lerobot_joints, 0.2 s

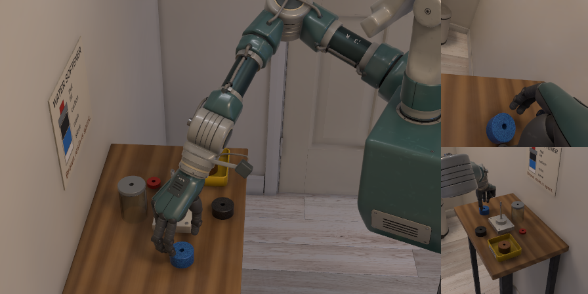R joints 110 8 -114 104 89 -31 25, 437 204 55, -1 -1 -100, 25 97 -1, 55, tips 15 11 124, 23 81 125, 6 82 126, -10 41 66, -22 39 60. Torso joints 634. Base. Camera -75 1007 985, 38 -71 -60, -88 -47 0
{"j1.pos": 109.9, "j2.pos": 7.9, "j3.pos": -113.5, "j4.pos": 104.4, "j5.pos": 88.9, "j6.pos": -31.2, "j7.pos": 24.6, "grip.pos": 58, "thumb_x.pos": 15.2, "thumb_y.pos": 11.3, "thumb_z.pos": 124.5, "index_x.pos": 23.5, "index_y.pos": 81.4, "index_z.pos": 125.3, "middle_x.pos": 6.2, "middle_y.pos": 82.2, "middle_z.pos": 125.5, "ring_x.pos": -10.0, "ring_y.pos": 40.6, "ring_z.pos": 66.2, "little_x.pos": -21.6, "little_y.pos": 39.3, "little_z.pos": 59.8, "t1.pos": 633.7, "forward.pos": 0.0, "left.pos": 0.0, "turn_left.pos": 0.0}

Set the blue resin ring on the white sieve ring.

{"j1.pos": 109.4, "j2.pos": 7.2, "j3.pos": -113.5, "j4.pos": 104.1, "j5.pos": 87.6, "j6.pos": -31.1, "j7.pos": 25.9, "grip.pos": 58, "thumb_x.pos": 15.4, "thumb_y.pos": 11.4, "thumb_z.pos": 124.5, "index_x.pos": 23.5, "index_y.pos": 81.2, "index_z.pos": 125.3, "middle_x.pos": 6.1, "middle_y.pos": 82.4, "middle_z.pos": 125.5, "ring_x.pos": -10.0, "ring_y.pos": 40.6, "ring_z.pos": 66.3, "little_x.pos": -21.4, "little_y.pos": 39.4, "little_z.pos": 59.7, "t1.pos": 633.4, "forward.pos": 0.0, "left.pos": 0.0, "turn_left.pos": 0.0}
